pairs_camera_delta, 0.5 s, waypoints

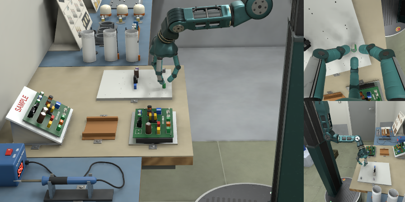R 44 -81 1813, 2 90 43, 63 33 -71, 22, tips 0 -19 152, 17 10 153, -16 10 152. Base. Camera 749, -2 -90 -43

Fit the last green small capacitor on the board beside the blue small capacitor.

position x=+0 y=+14 z=+8 rotation rx=+0.0 ry=-0.4 rz=-0.2 grip=-1 thumb thumb_x=+0 thumb_y=+1 thumb_z=+0 index index_x=-1 index_y=-1 index_z=+0 middle middle_x=+1 middle_y=+0 middle_z=+0 | base forward=+0 left=+0 turn_left=+0.0
